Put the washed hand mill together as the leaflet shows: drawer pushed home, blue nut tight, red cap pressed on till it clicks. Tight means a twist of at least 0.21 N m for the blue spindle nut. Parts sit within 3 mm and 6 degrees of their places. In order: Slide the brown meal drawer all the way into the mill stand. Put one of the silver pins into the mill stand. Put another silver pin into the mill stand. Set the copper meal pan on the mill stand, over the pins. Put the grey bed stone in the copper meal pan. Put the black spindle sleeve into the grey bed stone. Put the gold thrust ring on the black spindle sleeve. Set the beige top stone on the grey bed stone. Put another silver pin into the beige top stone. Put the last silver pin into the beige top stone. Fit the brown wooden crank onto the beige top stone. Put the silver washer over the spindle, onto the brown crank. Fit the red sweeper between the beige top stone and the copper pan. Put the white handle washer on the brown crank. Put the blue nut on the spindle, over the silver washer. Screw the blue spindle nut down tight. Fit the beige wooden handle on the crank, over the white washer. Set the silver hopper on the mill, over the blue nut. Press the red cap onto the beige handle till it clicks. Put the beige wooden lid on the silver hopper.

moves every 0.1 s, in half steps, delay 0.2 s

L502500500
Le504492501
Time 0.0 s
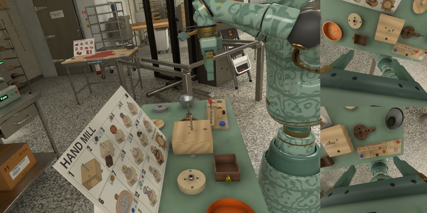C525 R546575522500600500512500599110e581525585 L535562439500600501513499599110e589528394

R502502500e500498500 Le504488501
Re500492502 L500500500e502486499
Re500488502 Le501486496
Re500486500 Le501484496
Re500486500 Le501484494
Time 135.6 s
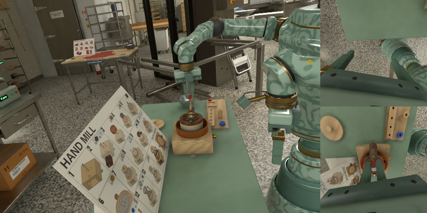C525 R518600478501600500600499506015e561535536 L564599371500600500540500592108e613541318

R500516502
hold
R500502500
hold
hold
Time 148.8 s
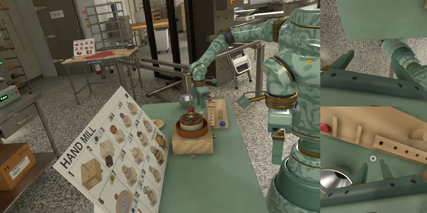C525 R536642536499600499532499405036e588555576 L564599371500600500540500592108e613541318

hold
hold
hold
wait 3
R502514498500498502500
R504530498
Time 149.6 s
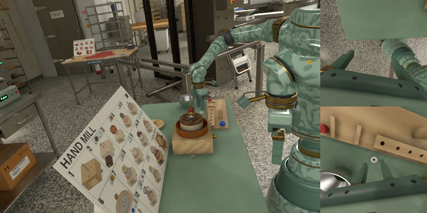C525 R536643536500600500532500405036e588556575 L564599371500600500540500592108e613541318

R504534498
R502524498
R502512498
R502504500
hold
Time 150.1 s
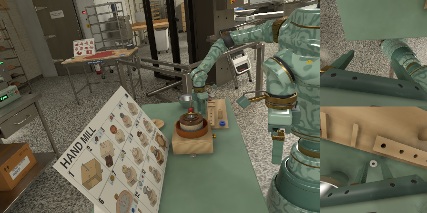C525 R536649535499600500533500405036e587559574 L564599371500600500540500592108e613541318

R500500500500500500477
R500498500
hold
hold
hold
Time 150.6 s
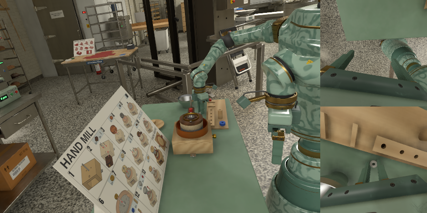C525 R536650535499600500533500405020e587559574 L564599371500600500540500592108e613541318

hold
R500478498500500500504
R500452494
R493422482500496500500e498460504
R489406466500492500500e488452497
R482406445500488498500
R475414429500486498500
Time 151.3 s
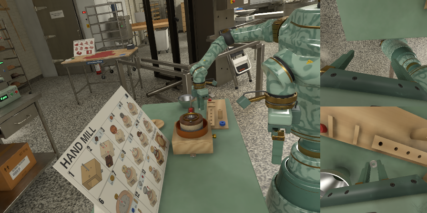C525 R536640534499600500534500406020e587555575 L564599371500600500540500592108e613541318

R470420417500484498500
R470424415500482500500
R470426415500482500500
R470426413500482500500
R470426413500482500500
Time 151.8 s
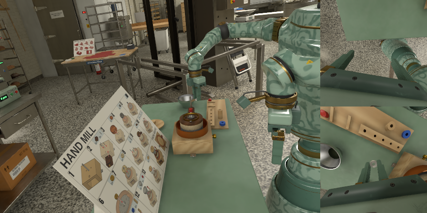C525 R529618516499600500546500411020e578545567 L564599371500600500540500592108e613541318

R470428415500484500500
R473432423500484500500
R477444433500486500500
R484468453500490500500
R491494472
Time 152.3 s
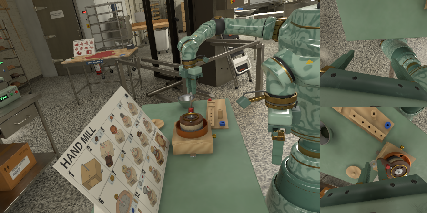C525 R522599494500600500559500419020e567535550 L564599371500600500540500592108e613541318

R497506488498498500500
R500506498
hold
hold
hold
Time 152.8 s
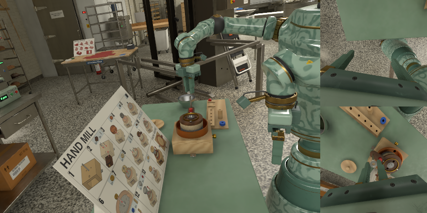C525 R519596487500600499563500422020e564534544 L564599371500600500540500592108e613541318

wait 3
R500510502
R500518502502500502500
R500520502
R500516500
R502514500
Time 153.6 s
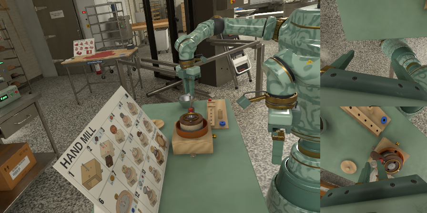C525 R519599487499600500563501422020e564535544 L564599371500600500540500592108e613541318

R502512500
R500508500
hold
hold
hold
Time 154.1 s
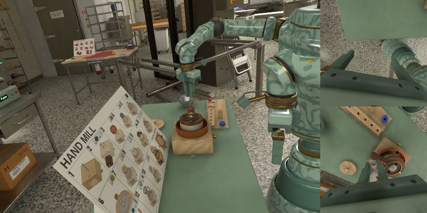C525 R519602487499600500563501422020e564537544 L564599371500600500540500592108e613541318

R502516500
R500536500
R498554500
R498558500
R500548500
R500532500
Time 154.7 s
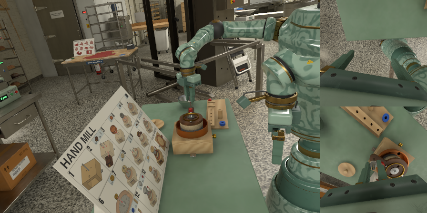C525 R519610487499600500563501422020e563542543 L564599371500600500540500592108e613542318

R500514500
hold
hold
R502498500500500500512
hold
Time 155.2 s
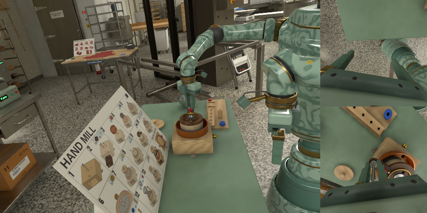C525 R519616487499600500563501422020e562545543 L564599371500600500540500592108e613541318

hold
R500500502
hold
hold
hold
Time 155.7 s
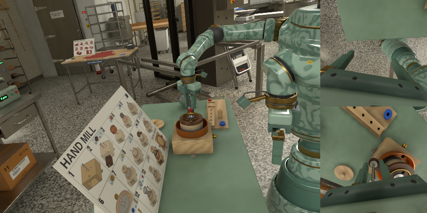C525 R519616487499600500563501422032e562545543 L564599371500600500540500592108e613541318

R502476500
R500450500
R500418500
R502398500
R510386500500494500500
R522396501500488498512
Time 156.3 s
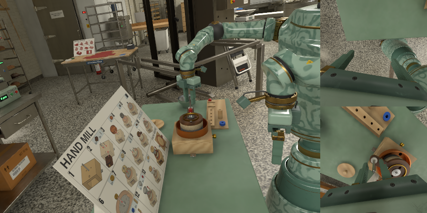C525 R519607487499600500563501422032e563539543 L564599371500600500540500592108e613542318

R544444504500478498500
R564498507500466498500
R574544509500460500500
R576566509500460498500
R578576509500460498500
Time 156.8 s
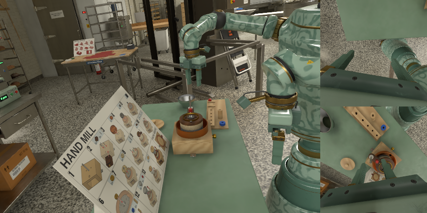C525 R529590488499600500577501436044e568529550 L564599371500600500540500592108e613541318

R576576509500460498500
R574582509500460500500
R570588509500464498500
R558596505500470498500
R542602504500478500500
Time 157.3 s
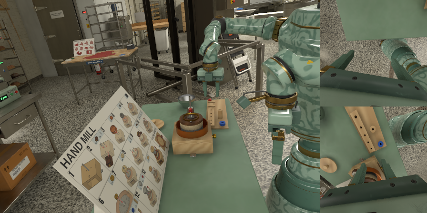C525 R546608490499600500593501464044e570537557 L564599371500600500540500592108e613542318

R526596503500486500500
R516580501
R506554502498498500500
R502532500
R500514500
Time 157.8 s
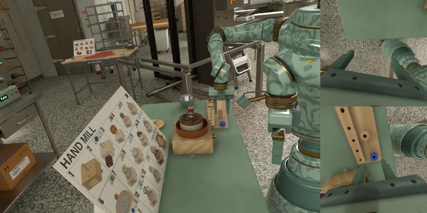C525 R556633491500600501598501481044e570550557 L564599371500600500540500592108e613542318

R500506500
hold
hold
hold
hold
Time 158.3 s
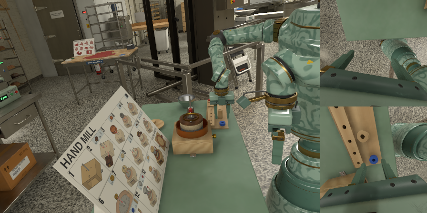C525 R556638491499600500598501481044e570553556 L564599371500600500540500592108e613541318

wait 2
R502510500
R502524500500502500500
R502534500
R500534500
R502528500500500500500
R500518500
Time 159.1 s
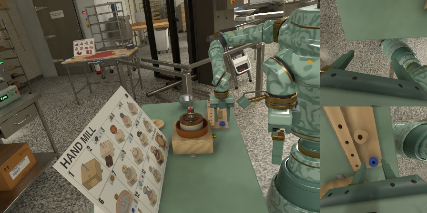C525 R556643491500600500598500480044e570556556 L564599371500600500540500592108e613541318

R502508500
hold
hold
R500498500500500500473
hold
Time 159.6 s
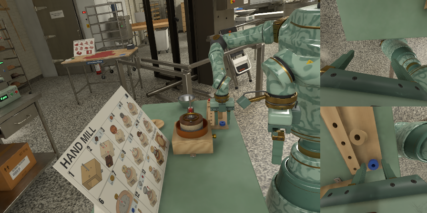C525 R556646491500600500598500480044e570559555 L564599371500600500540500592108e613541318

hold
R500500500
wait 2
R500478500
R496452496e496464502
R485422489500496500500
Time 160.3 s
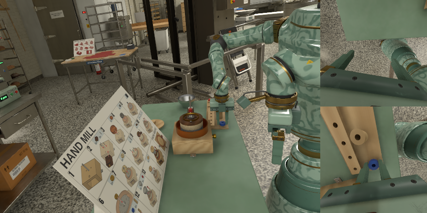C525 R556646491500600500598500480028e570559555 L564599371500600500540500592108e613541318

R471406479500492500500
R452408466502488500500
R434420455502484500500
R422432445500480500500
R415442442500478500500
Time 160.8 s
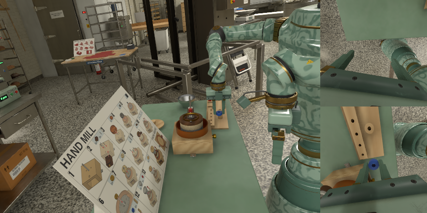C525 R550627487499600500599501485029e567546553 L564599371500600500540500592108e613541318

R413448442500478500500
R413448442500478502500
R417452444498478502500
R426458449498480502500
R444476462500486502500
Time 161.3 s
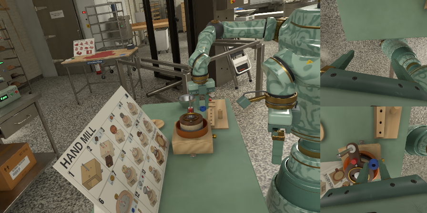C525 R529612472500600501600500505028e560538534 L564599371500600500540500592108e613541318

R465494476500492502500
R484506491500496502500
R496508498500492502500
R500504502500464502500
R500500502500438500500
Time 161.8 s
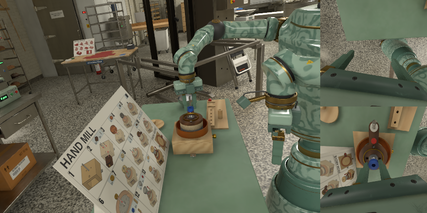C525 R516607463500600500599500516028e558537521 L564599371500600500540500592108e613541318

R500498500500450500500
R502500500
hold
R502500502500500500500
hold
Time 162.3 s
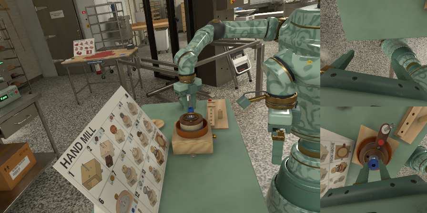C525 R516607463499600500588501547028e558537521 L564599371500600500540500592108e613541318

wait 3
R500508500
R500518502
R500518502
R500514500
R500510500
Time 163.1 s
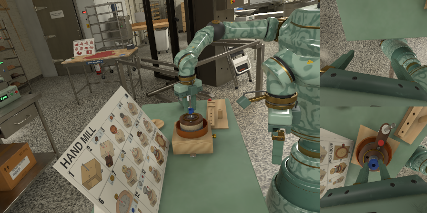C525 R516609463500600500588500547028e558538521 L564599371500600500540500592108e613541318

R500510500
hold
hold
R500502500500544498500
R500502500498588498500
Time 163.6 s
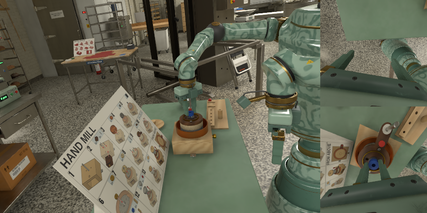C525 R516612463499600500588501547028e558540521 L564599371500600500540500592108e613541318

R500502500500608500500
R500502500500610502500
R500502500500610502500
R500502500500610500500
R500502500500610500500
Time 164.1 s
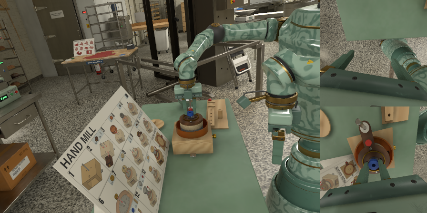C525 R516612463500600500598500480027e557541521 L564599371500600500540500592108e613541318

R500502500500610500500
R500502500500610500500
R500502500500610500500
R500502500500612500500
R500502500500612500500
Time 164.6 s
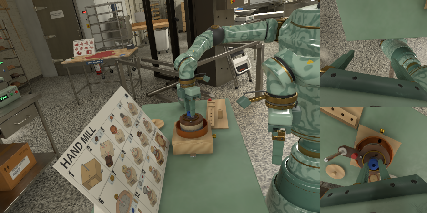C525 R516612463500600499538499407027e557543522 L564599371500600500540500592108e613541318

R500502500500610500500
R500502500500610500500e500520502
R500502500500610500500
R500502500500612500500
R500502500500612500500
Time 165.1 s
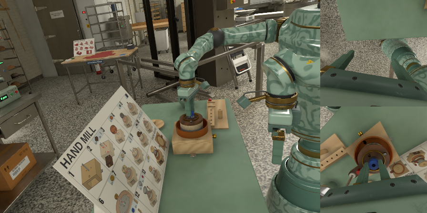C525 R516612463500600499443499418027e557547523 L564599371500600500540500592108e613541318

R500502500500610500500
R500502500500610500500
R500502500500610500500
R500502500500610498500
R500502500500604498500
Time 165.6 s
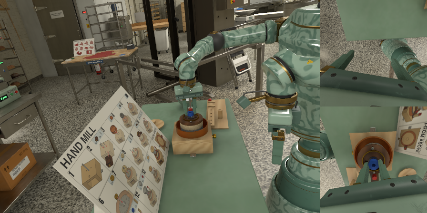C525 R516612463499600500400499503027e558551523 L564599371500600500540500592108e613541318

R502502500500568500500
hold
hold
hold
R502502500500500500513
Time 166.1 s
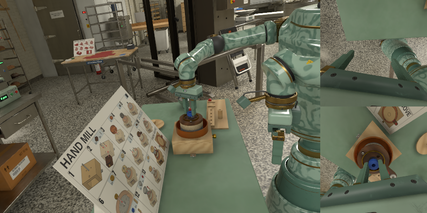C525 R516612463500600500424500565027e558554523 L564599371500600500540500592108e613541318

hold
R500500500
hold
R500498500498476500500
R502498500500436500500
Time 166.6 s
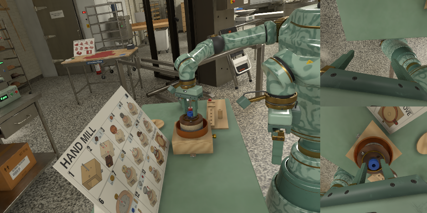C525 R516613463500600500424500566040e558554523 L564599371500600500540500592108e613541318

R502498502500404500500
R502498500500394500500
R500498500500392500500
R500500500500392500500
R500498500500390500500
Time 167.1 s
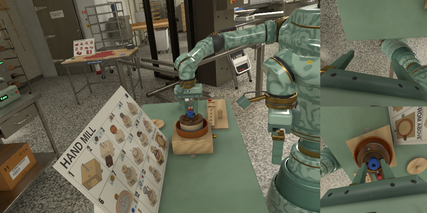C525 R516613463500600500400500503040e558550523 L564599371500600500540500592108e613541318

R500498500500392500500
R500498502500392500500
R500498502500392500500
R502500500500390500500
R502498500500392500500
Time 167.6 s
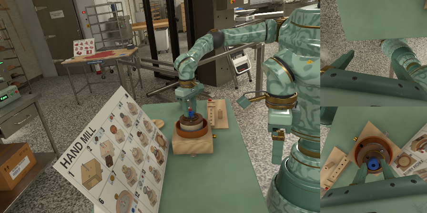C525 R516612463500600500434500424040e557547522 L564599371500600500540500592108e613541318

R502498500500392500500
R500498500498392500500
R500498500498390500500
R500500500500392500500
R502500500500392502500
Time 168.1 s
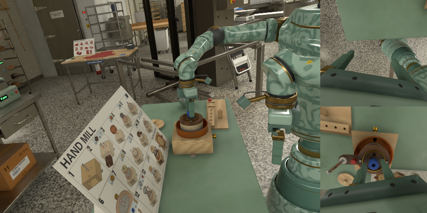C525 R516612463500600500527500404040e557544522 L564599371500600500540500592108e613541318

R502498500500392500500
R500498502500392500500
R500498500500392500500
R500500500500392500500
R500498500500390500500
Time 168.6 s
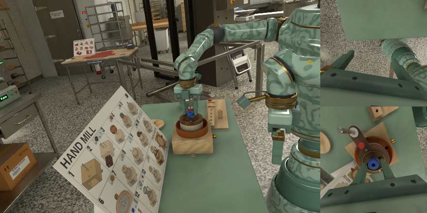C525 R516612463500600500597500478040e557540521 L564599371500600500540500592108e613541318

R500498502500390500500
R502498500500390500500
R502500500500392500500
R502500500500392500500
R502498500500392500500
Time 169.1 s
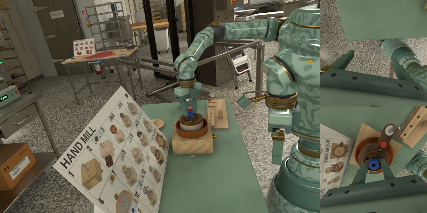C525 R516612463500600500579500562040e558539520 L564599371500600500540500592108e613541318

R500498500500392500500
R500498502500416500500
R500500502500456500500
hold
hold
